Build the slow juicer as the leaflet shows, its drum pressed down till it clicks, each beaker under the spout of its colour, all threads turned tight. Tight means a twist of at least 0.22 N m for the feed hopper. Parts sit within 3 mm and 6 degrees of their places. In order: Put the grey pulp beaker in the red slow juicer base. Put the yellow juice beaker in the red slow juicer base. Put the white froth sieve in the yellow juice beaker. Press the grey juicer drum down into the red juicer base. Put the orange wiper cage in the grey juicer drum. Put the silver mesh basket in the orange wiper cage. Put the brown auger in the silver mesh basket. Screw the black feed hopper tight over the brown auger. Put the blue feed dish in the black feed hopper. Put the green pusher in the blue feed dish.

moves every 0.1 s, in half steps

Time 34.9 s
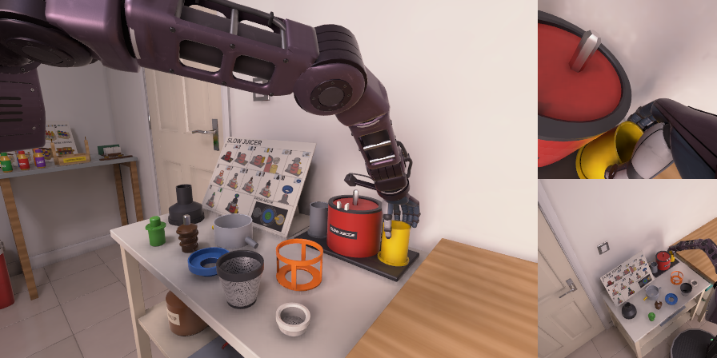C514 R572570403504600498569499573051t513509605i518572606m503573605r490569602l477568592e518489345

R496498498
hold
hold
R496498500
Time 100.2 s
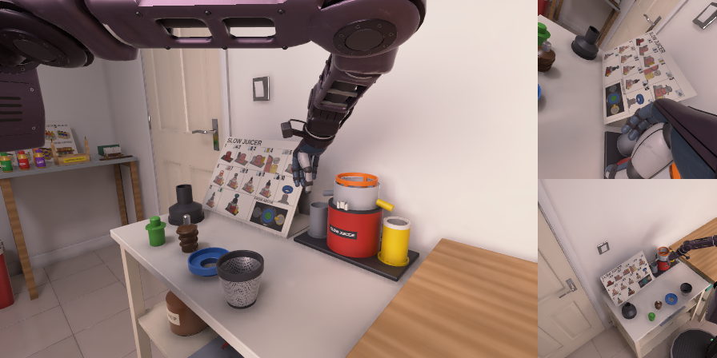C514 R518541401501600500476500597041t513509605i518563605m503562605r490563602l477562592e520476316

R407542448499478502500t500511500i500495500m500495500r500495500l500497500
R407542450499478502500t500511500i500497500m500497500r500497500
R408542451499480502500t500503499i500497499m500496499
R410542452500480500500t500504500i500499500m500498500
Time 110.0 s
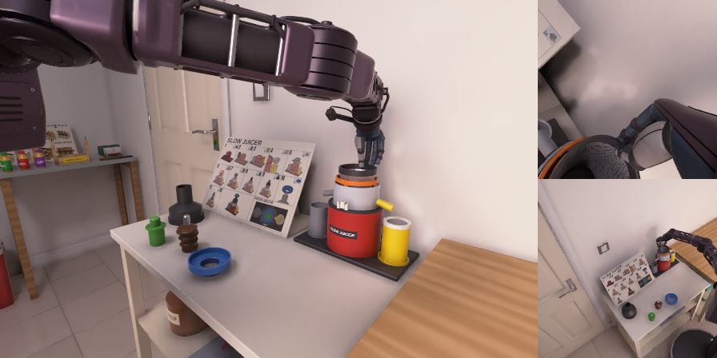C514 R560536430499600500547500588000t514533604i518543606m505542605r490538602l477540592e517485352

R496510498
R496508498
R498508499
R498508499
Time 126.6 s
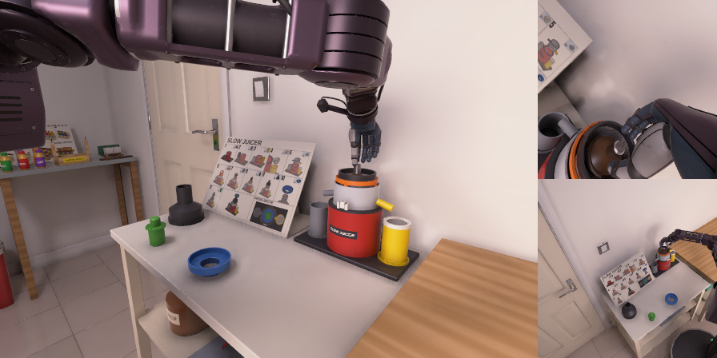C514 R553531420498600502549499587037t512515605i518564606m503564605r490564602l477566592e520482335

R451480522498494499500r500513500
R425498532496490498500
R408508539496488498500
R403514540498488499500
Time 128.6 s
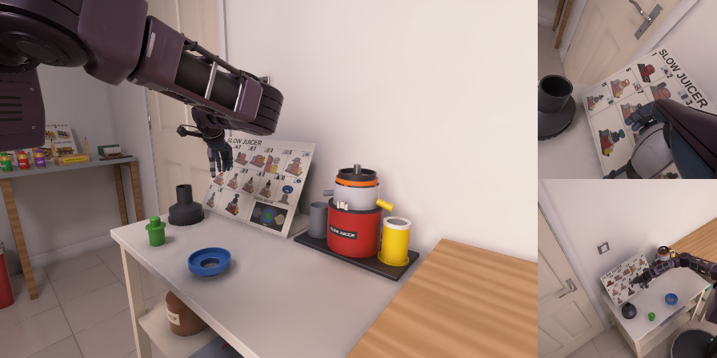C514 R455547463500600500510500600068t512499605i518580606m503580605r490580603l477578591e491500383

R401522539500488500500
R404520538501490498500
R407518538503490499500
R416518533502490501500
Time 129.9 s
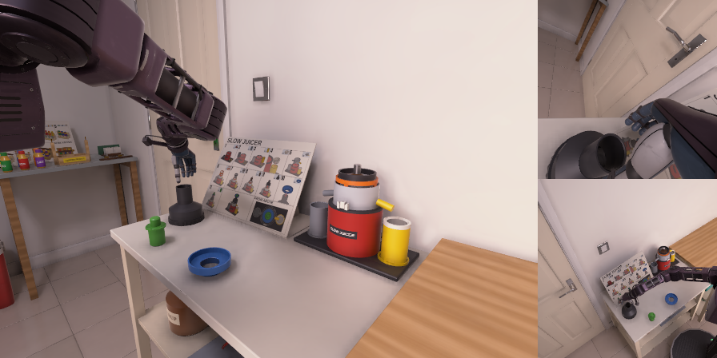C514 R425554476500600500497500600068t512499605i518580606m503580605r490580603l477578591e464503397

R499532497t501515501i500493501m500495500
R499540497t500506500i500497500m500498500
R498538499503500499500t501519499i500490500m500494500
R498536499t500493499i500502499m500501500l500501500
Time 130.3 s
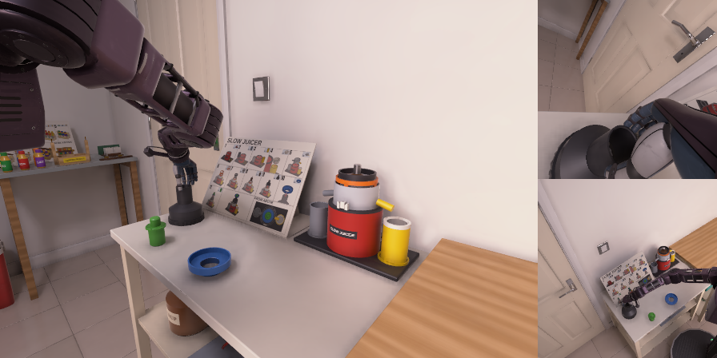C514 R425562476501600500497500600050t513512605i518573606m503575605r490578603l477579590e462507396

R498530499
R499518497t499487499i500505499
Rt500494499
R498498499t500498500i500501500
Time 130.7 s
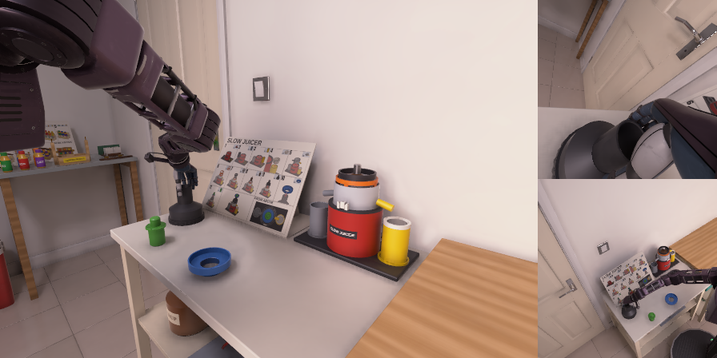C514 R425566475501600500497500600064t512501604i518577605m503577605r490578603l477578591e461509395

Rt500507500i500493500m500494500r500495500l500495501
Rt500513500i500486500m500488500r500489500l500488501
Ri500487500m500488500l500488501
Rt500511500i500501500m500488500r500489499l500491499
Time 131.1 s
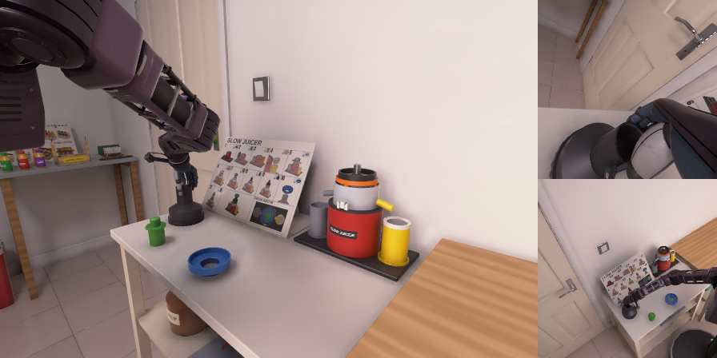C514 R425566476501600501497500600047t513508604i518568605m503568605r490568603l477566592e461509395

Rt500505500i500497500m500499500l500498499
Rt501520497i499490499m500496499
Rt503534491i499481497m500492497r500499500
Rt503537489i499480496m501489497
Rt503537488i499478495m501487496r500498500l500499500
Ri499477495m501486497r500495499l500498500
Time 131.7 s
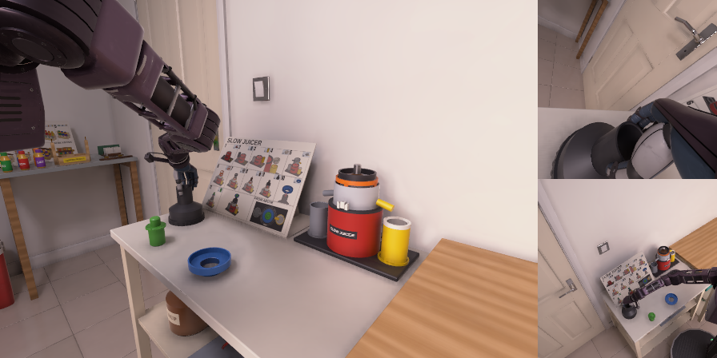C514 R425566476501600501497499600044t513512604i518568605m503569605r490564602l477565592e461509395

hold
hold
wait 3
R498480499e509486505
R499458497e516478508
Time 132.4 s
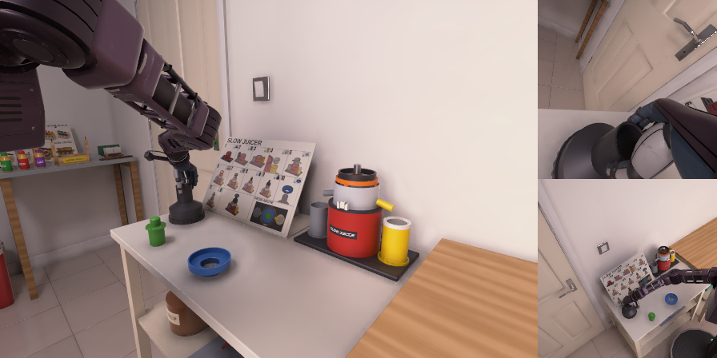C514 R425563476501600501497499600044t513512605i517568605m503569605r489562602l477563592e461508396

R502444496e524474506
R511436492499500502500
R536432482
R559432472
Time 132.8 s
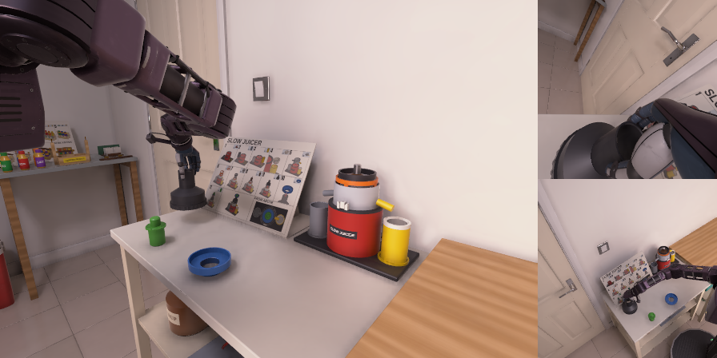C514 R430550473500600501497499600044t513512605i517568605m503569605r489562602l477563592e470502396

R576436465
R585440461t501536488i500477495
R588446460
R591450459e577468454
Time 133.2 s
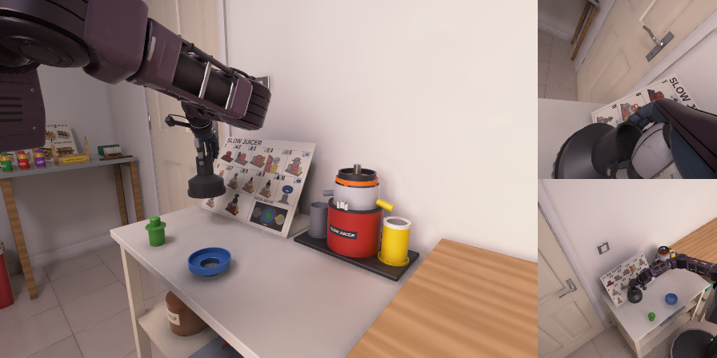C514 R449538465500600501497499600044t512512604i519568605m503569605r489562602l477563592e487497388

R591452459
R591454459
R592454457
R593454458
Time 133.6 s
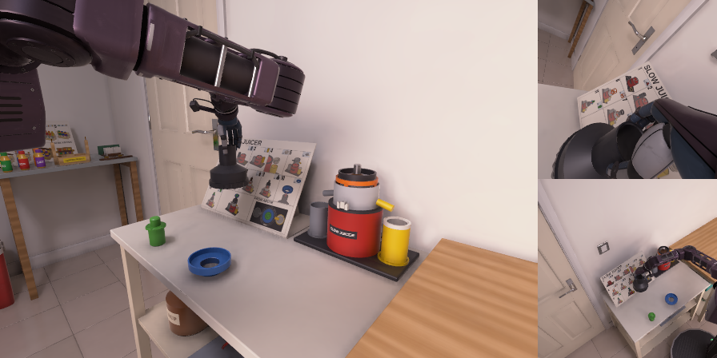C514 R469528456500600501497499600044t512512604i519568605m503569605r489562602l477563592e502491376

R593456458
R591458459
R591458459
R592458457e535470441
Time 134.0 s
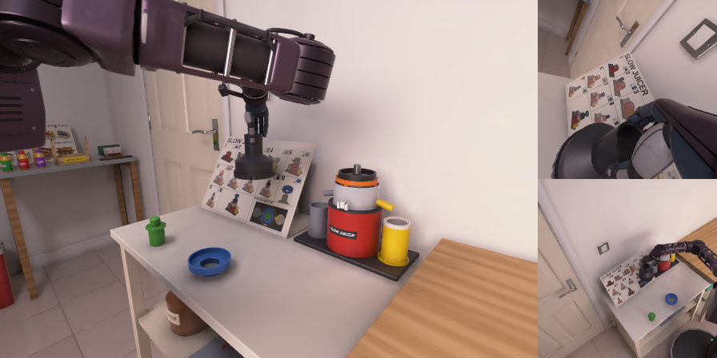C514 R489520448500600500497500600044t512512604i519568605m503569605r489562602l477563592e512486363

R593460458e530472441
R594460456e525474447
R592462457
R592462457
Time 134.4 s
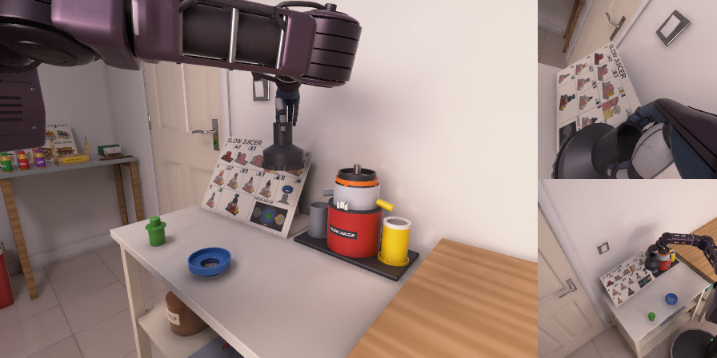C514 R510511439500600500497500600044t512512604i519568605m503569605r489562602l477563592e517481351

R593464458
R593464458
R593466458t504536488r501496500
R596468457
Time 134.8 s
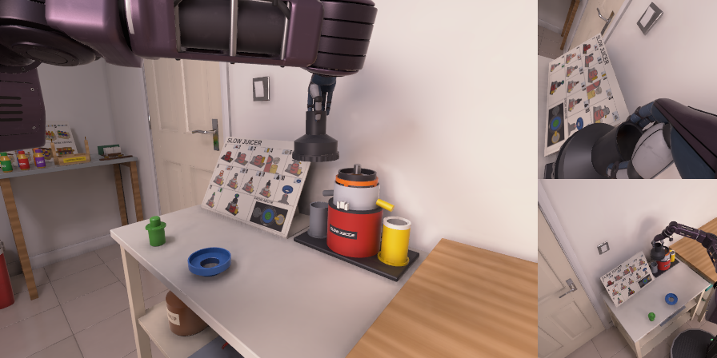C514 R531504430499600500497500600044t512512604i519568605m503569605r489562602l477563592e519478344

R596474457
R592482457
R577494463
R560510470
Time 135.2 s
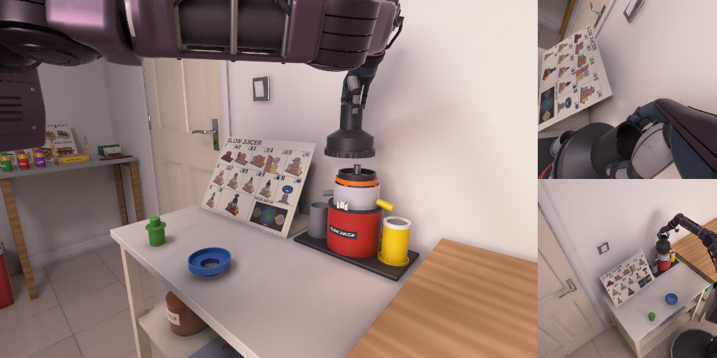C514 R550502421499600501497499600044t513512605i519568605m503569605r490562602l477563592e520476344

R536532482
R513550493
R501550498
R496540498
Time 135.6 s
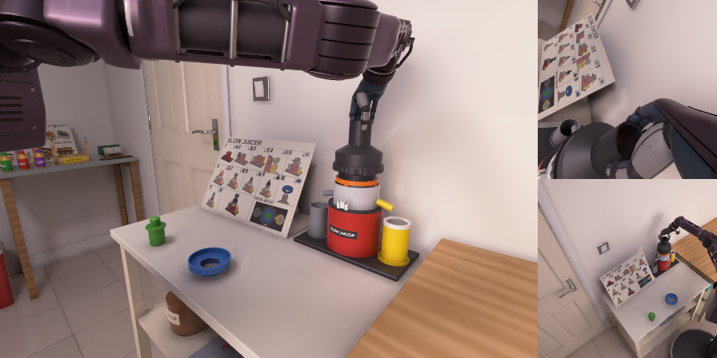C514 R554512420500600500497500600044t513512605i519568605m503569605r490562602l477563592e520479343

R496522498i498477495r501495499
hold
hold
hold
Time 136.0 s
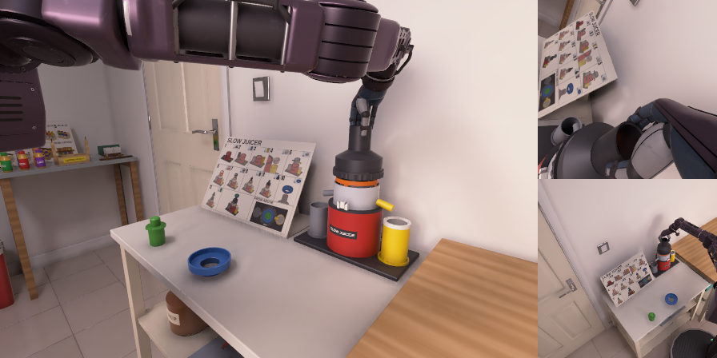C514 R553514420500600500497500600044t514512605i518568605m503568605r490561602l477563592e520480342

hold
hold
R496496500
hold
Rt501537488
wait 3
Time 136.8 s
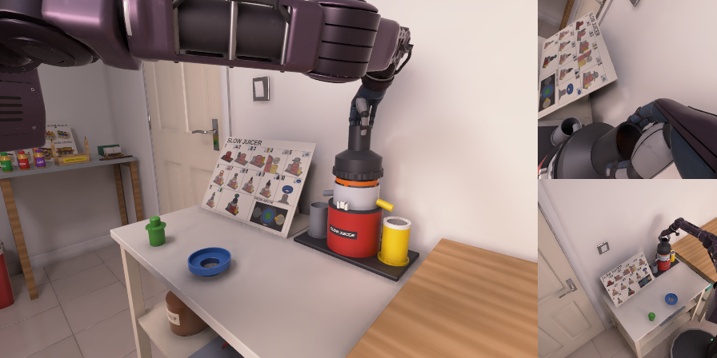C514 R553514420500600500497500600044t513512605i518568605m503568605r490561602l477563592e520480342

R497502501e501494503
R497506501
R497508501
R496510498
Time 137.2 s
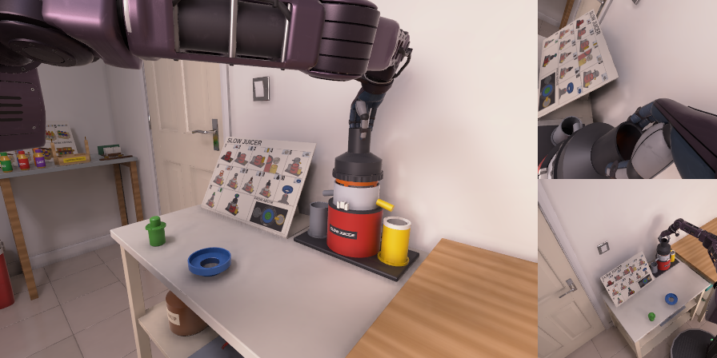C514 R553516421500600500497500600044t513512605i518568605m503568605r490561602l477563592e520479342

R496508498
R496508498
R496508498
R497508501
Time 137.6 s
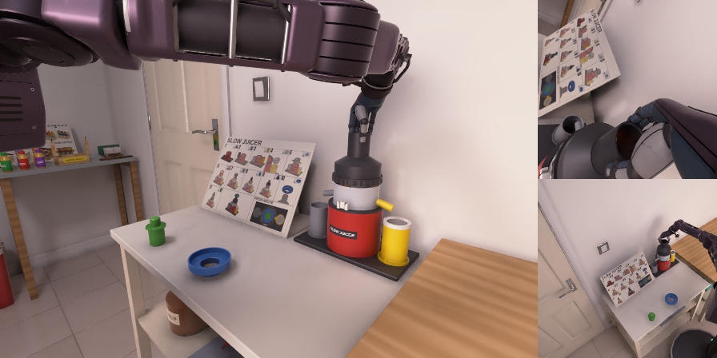C514 R553518420500600500497500600044t513512605i518568605m503568605r490561602l477563592e520480342

R498506499
R496508498t500537488
R496508498
R496508498
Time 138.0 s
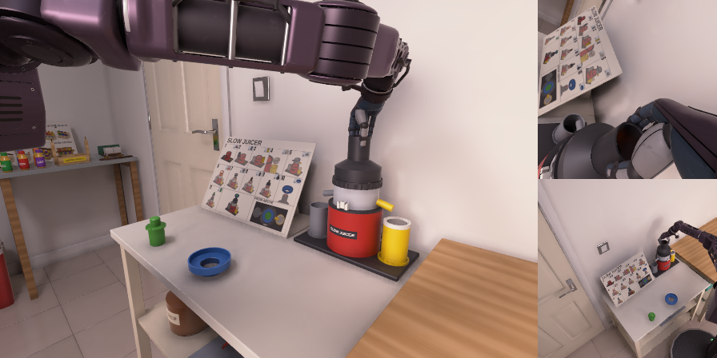C514 R553520420500600500497500600044t512512605i518568605m503569605r490561602l477563592e520481342

R498508499
R498508499
R498508499
R498512499
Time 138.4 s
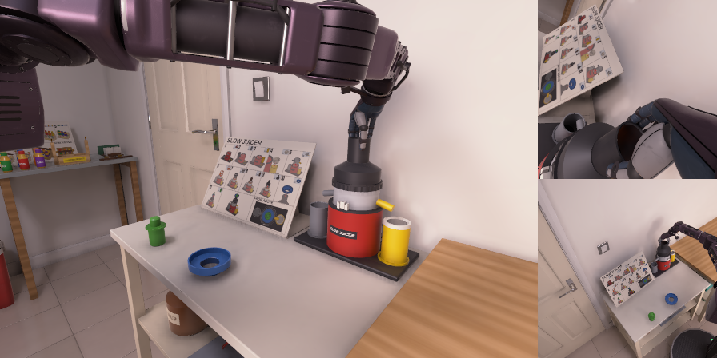C514 R553522420500600501497499600044t512512605i518568605m503569605r490562602l477563592e520482342

R500500500500500500500
R498498499
hold
R498500499
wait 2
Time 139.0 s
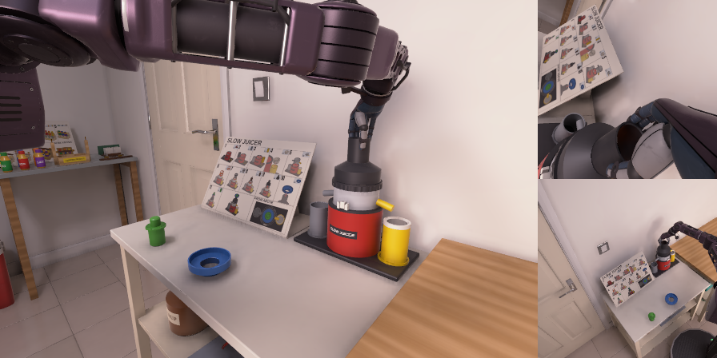C514 R553521420500600501497499600044t512512605i518568605m503569605r490562602l477563592e520482342

R498500499498504499500
R498502499498522499500
R498502499500542500500
R498504499500552500500
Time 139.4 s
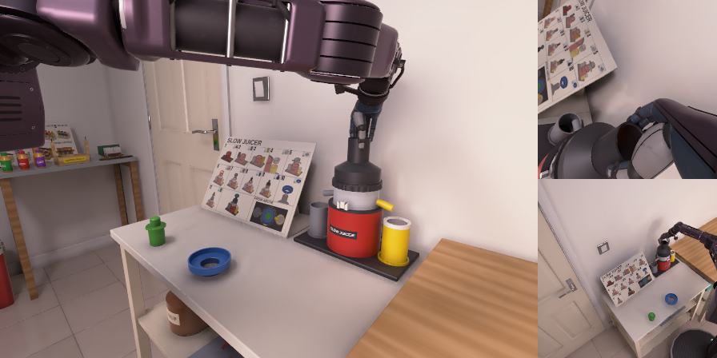C514 R553522420500600500508500600044t512512605i518568605m504569605r490562602l477563592e520481339

R498506499500556500500
R498506499500556500500t503537488i499478495
R498508499500556500500
R500508500500554500500
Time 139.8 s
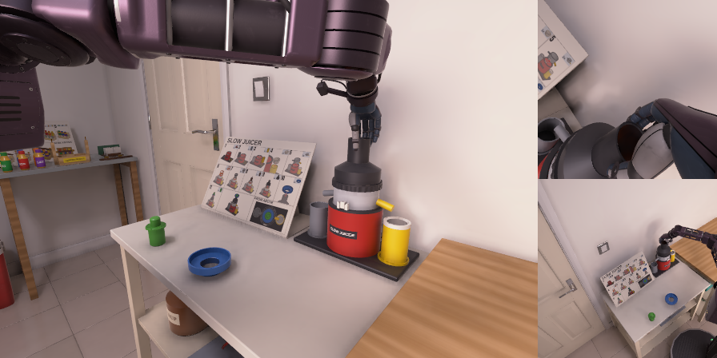C514 R553522421500600501551499586044t511512604i518568605m504569605r490562602l477563592e520481336

R500508500499554502500
R498508499499556502500
R498508499498556499500
R498508499498556499500t505537488
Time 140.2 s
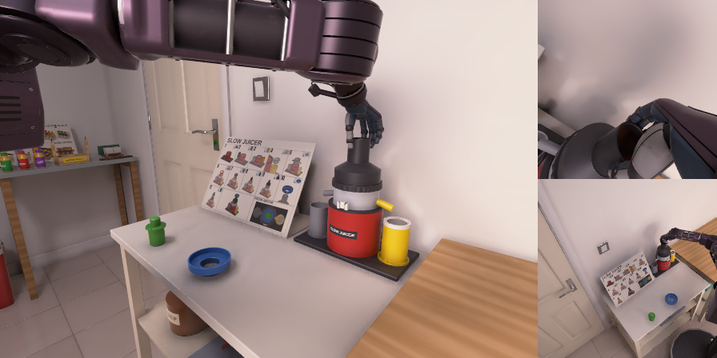C514 R553522421501600501581499559044t511512604i519568605m504569605r490562602l477563592e520482340

R498508499499554502500e493502530
R498508499499550502500e493496535
R497508501497546501500e493480535
R496510500497546501500e494456538
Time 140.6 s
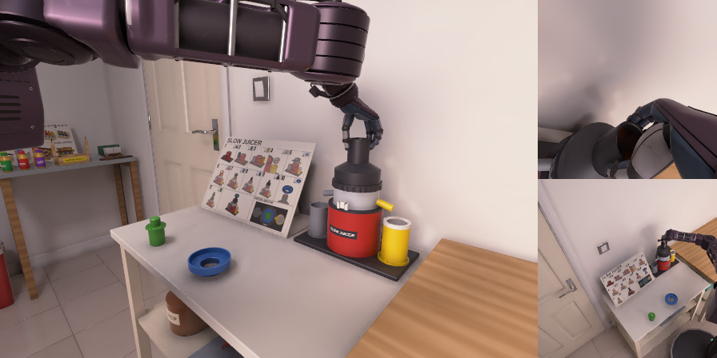C514 R553522421500600501597500525044t513512605i518568605m504569605r490561602l477563592e519480347

R496510500499546502500
R498510499499548502500
R498510499497552501500e475436561
R498508499497550501500t502525494i499485498m500491498r500497499e470438559
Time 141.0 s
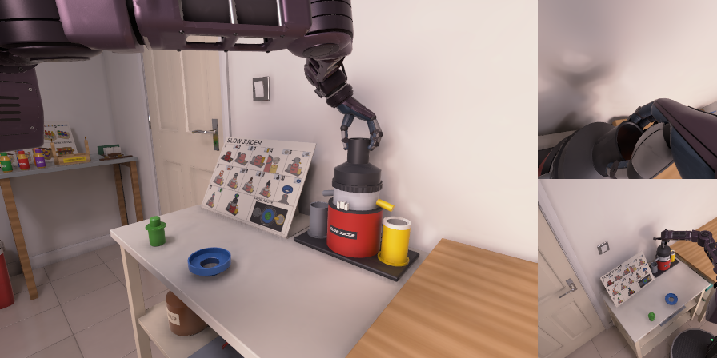C514 R554522421500600500600500490044t513512605i518568605m504569605r490561602l477563592e515468357

R498504499498530499500t500506500i500496500m500498500r500499500e480466535
R498500499500498500500t500498500i500501500m500501500r500502500l500502500
R496500498499454502500t500497500i500504500m500503500r500504500l500504500
R496500498499420502500t500493499i500507500m500507500r500509500l500509500
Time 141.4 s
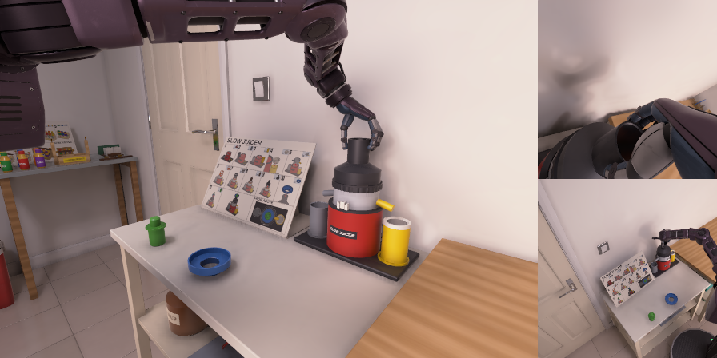C514 R554522421500600500600500492049t514509605i519570605m503570605r490563602l477565592e515463357

R495500497500406500500t499487499i500513500m500513500r500516500l500512499
R495498497500402500500t499490500i499508500m500508500r500513500
R495498497500400500500t499496500i499502500m500502500
R496496498502404501500
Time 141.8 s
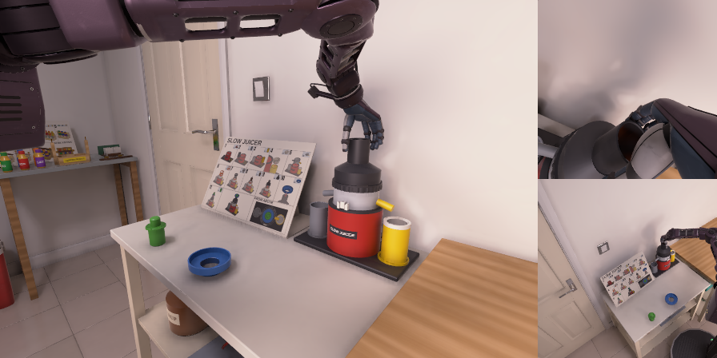C514 R553523421500600499581501559069t513498604i518580605m503580605r490578602l477576591e520466342

R496498498502410501500t500503500
R498498499502412501500
R498496499502414501500
R498496499503416499500
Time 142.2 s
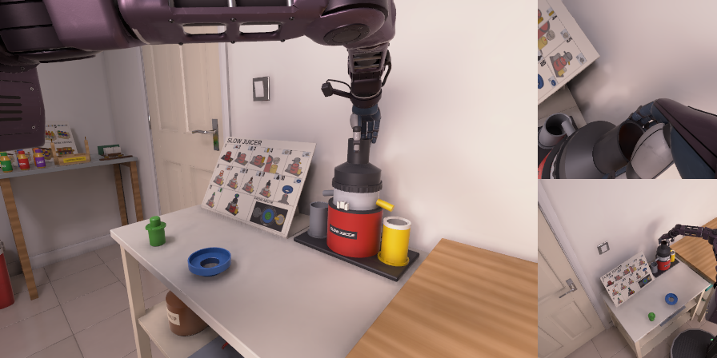C514 R553523420500600499528501596065t513501604i518578606m503578606r490578602l477576591e520470338

R497496501503438499500
R497498501503470499500
hold
R496498498t500502500m500499500r500498500
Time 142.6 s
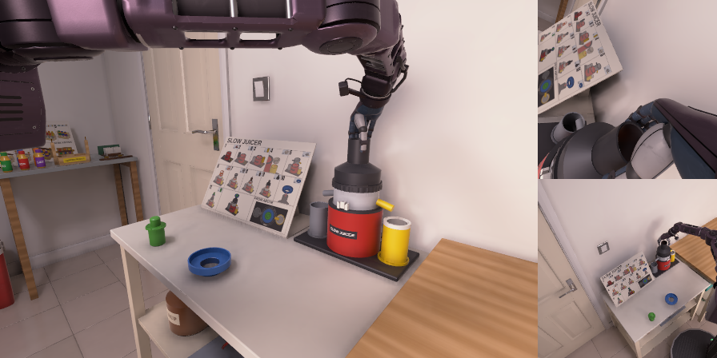C514 R553523421500600501500499600065t513501604i518578606m503578606r490578602l477577591e520471341

Rt500513500i500489500m500488500r500487500l500485501
Rt500513500
Rt500512500i500490500m500488500r500488500l500486501
Rt500503500i500496500m500497500r500491500l500500499
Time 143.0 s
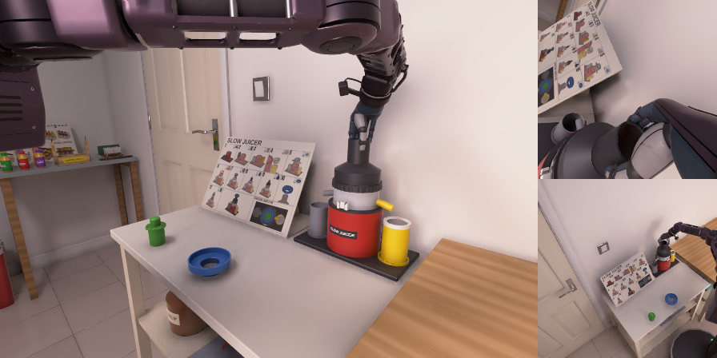C514 R553523421500600501500499600047t513509604i518570606m503569606r490566602l477562592e520471341

Rt501515499i500494500m500496499r500499500l500504500
Rt502529494i499487498m500493498l500505500
Rt503538488i499482497m500489497
hold
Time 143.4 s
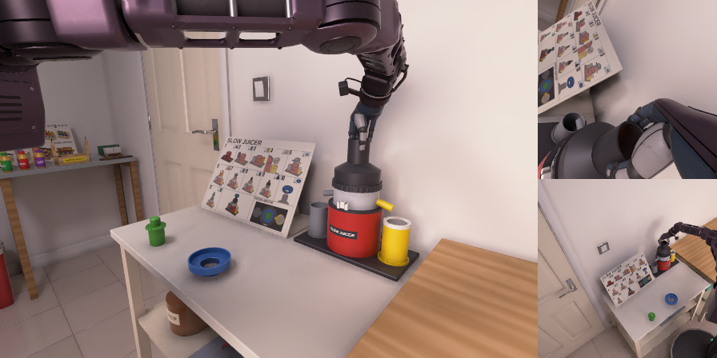C514 R553523420500600500500500600045t512512605i518569606m503570606r489564602l477566592e520471341

R497500501500514500500t504537488i499478496m501485497r500498500l500498500
R499502502500536500500
R499502502500550500500
R497504501500554500500m501485496l500499500
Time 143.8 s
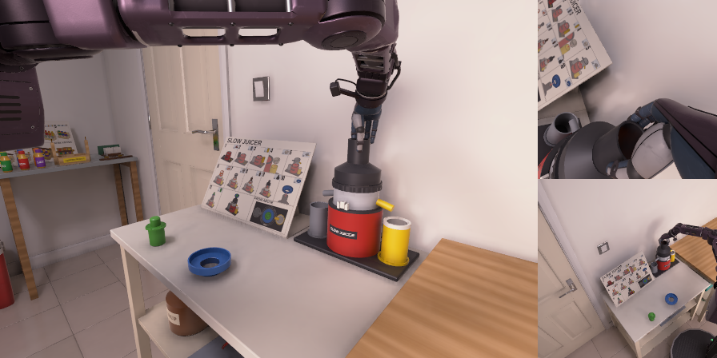C514 R553523420500600500522500598044t513513605i518569606m503570606r489563602l477565592e520470338

R497506501500554500500t503536487r500495499e499484493
R499506502500554500500
R499506502500554500500
R499506502500556500500
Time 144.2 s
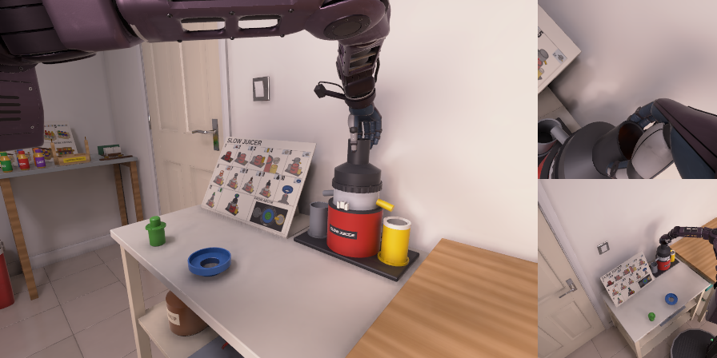C514 R553523421500600501558499581044t513512604i518569606m503569605r489562602l477564592e520468338

R499506502498556499500
R500506500498554499500
R500506500499546502500
R500506500499536502500
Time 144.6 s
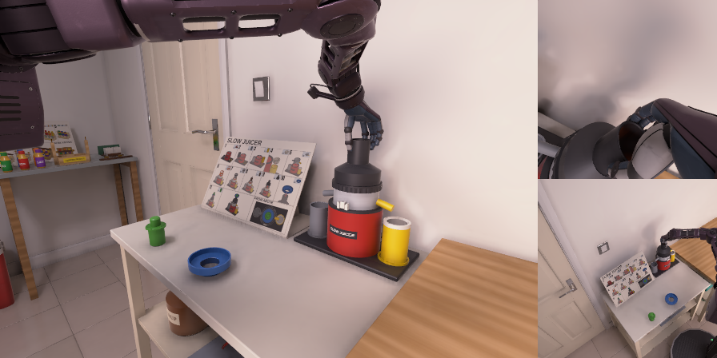C514 R553523421500600501582499557044t512512604i518569606m503569605r489562602l477564592e520466342

R500506500498528499500
R499506497498526499500
R499506497497520501500t507538488i498480496m500486497
R499504497497514501500
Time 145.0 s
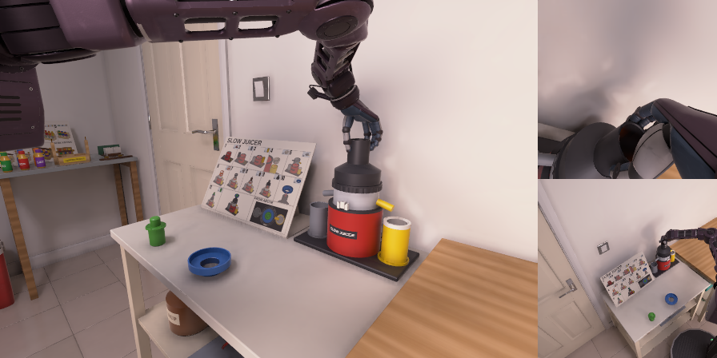C514 R553523421500600501592499538044t509512604i519568606m504569605r489563602l477564592e519466346

R500504496500512500500t509538488
R500506496500510500500
R500506496497510501500t510538487
R500504496497510501500
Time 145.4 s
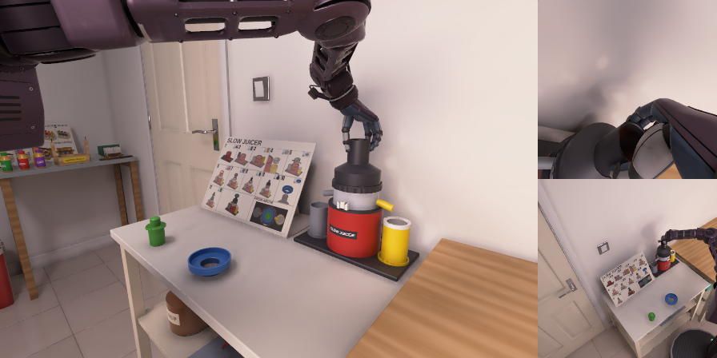C514 R553523421501600501594499533044t509512604i519568606m503569605r489563602l477564592e518466347

R499504497497510501500
R499506497499510502500t510538487
R500506496500510500500
R500504496498510499500
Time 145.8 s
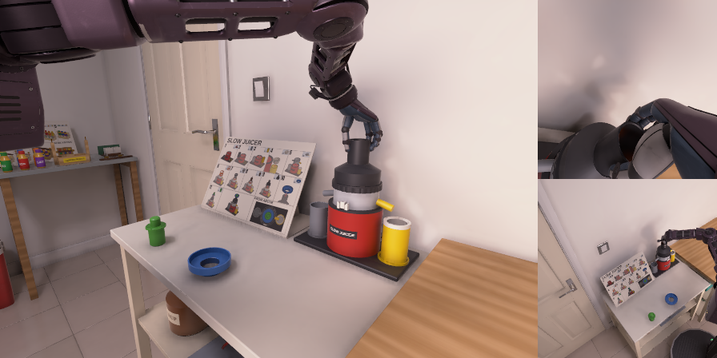C514 R553523421501600501596499527044t510512604i519568606m503569605r489562602l477564592e518466348

R499506497497510501500t511538487
R498500499500498500500
hold
hold
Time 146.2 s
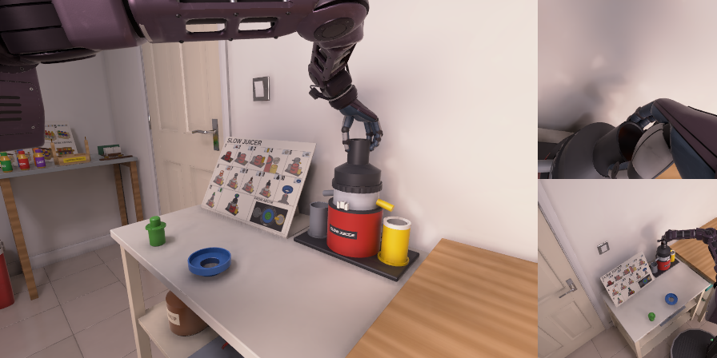C514 R553523421501600501596499528044t511511604i518568606m503569605r489562602l477564592e518466348

hold
R497500501500502500500
Rt506521496i499489499m500493499r500499500
Rt501500500i500499500m500499500r500499500
Rt500498500i500502500m500502500r500502500l500502500
Rt500496500i500504500m500504500r500504500l500505500
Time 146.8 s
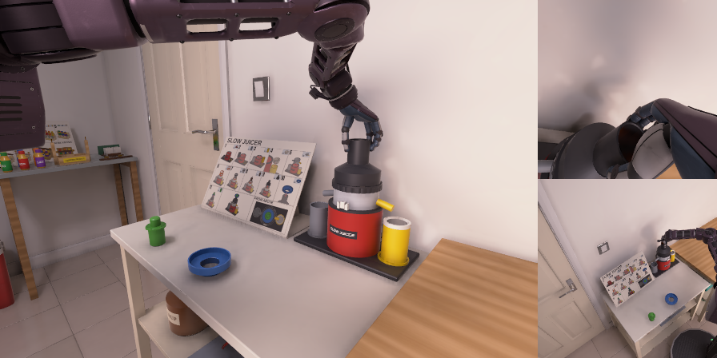C514 R554523421500600501596499527048t511509604i519569606m503570606r489562602l477564592e518466348

Rt501488500i500510500m500510500r500511500l500511500
Rt502487499i499512499m500512499r500516500l500511499
R498498499t502493500i499506500m500506500r500512500l501507499
Rt501500500i499500500m500500499l500504498
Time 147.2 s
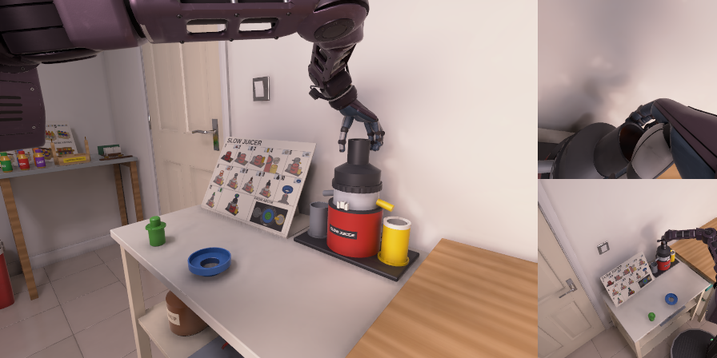C514 R553523421501600501596499527070t512498604i518580605m503581605r489578602l477576591e518466348

Ri500497500m500497500r501501500
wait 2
Rt500501500
hold
R498488499
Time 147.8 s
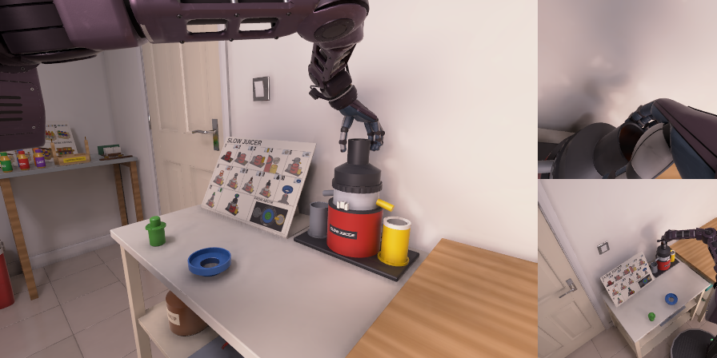C514 R553523421501600501596499527064t512501604i518577605m503578605r490578602l477576591e518466348

R498468499
R496450498500498500500t500512500i500488500m500488500r500488500l500488500
R492438498500496500500t500513500
R471444494500490500500t500512500i500488500m500488500r500488500l500489500
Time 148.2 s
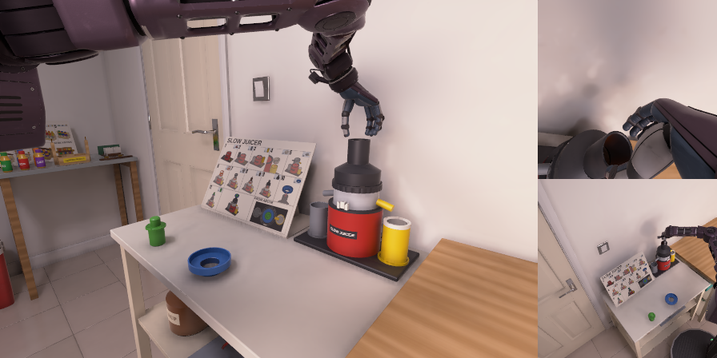C514 R552512421500600501596499529044t512511604i518567605m503568605r490568602l477565592e518463347

R442460491498484499500t500511500i500488500m500488500r500488500l500492500
R415482486497478501500t500510500i500495500m500490500r500495500l500495500
R398500484499474502500i500495500m500495500r500495500l500496500e506500467
R392514483499472502500t500503500i500497500m500497500r500497500e505500469
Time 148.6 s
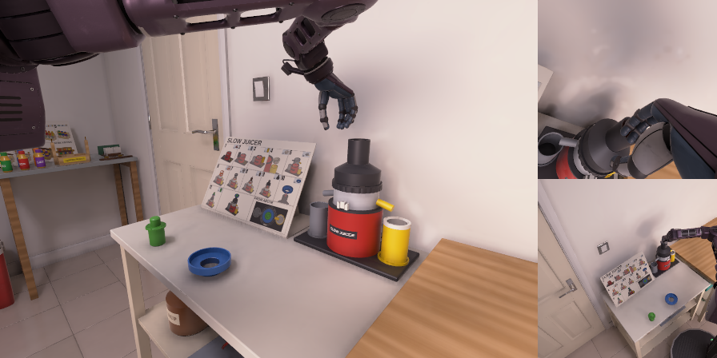C514 R534510418501600501589499545025t512521605i518560605m503558605r490560602l477559592e519462340

R388522481499472502500t500502500
R390528482499472502500t501513497i500491498m500495499
R390532482499472502500t501506498i500496499m500498499
R392536483499472502500t500499500i500501500m500501500
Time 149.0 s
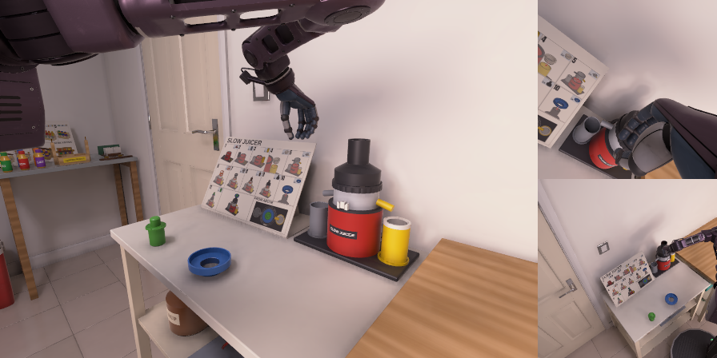C514 R512516414501600501578499562012t513529603i518553604m503555604r490557602l477559592e520464337

R394540484499472502500i500504501m500502501
R395546485499472502500
R400554485499472502500e493502535
R404562485499472502500
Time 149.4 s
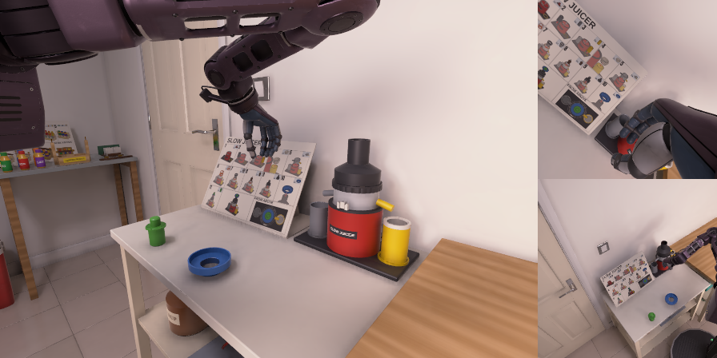C514 R490526411501600500564499577021t512523604i518556605m503557606r490557602l477559592e519465342

R412570487500472500500
R420580489500472500500t500499500
R432588488499472502500
R445594490499472502500e486544545
